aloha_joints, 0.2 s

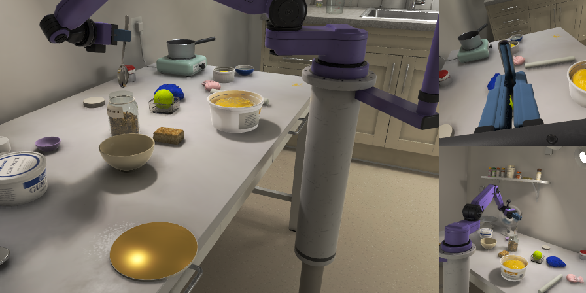R joints 19 0 63 65 -60 105 -44, 436 -344 274, -75 -63 -21, -64 77 1, 10. Camera 573 744 462, -32 -84 -43, -94 35 0
[0.340, -0.006, 1.106, 1.136, -1.050, 1.835, -0.774, 0.11]

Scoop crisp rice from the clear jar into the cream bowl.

[0.334, -0.008, 1.133, 1.123, -1.062, 1.842, -0.758, 0.00]
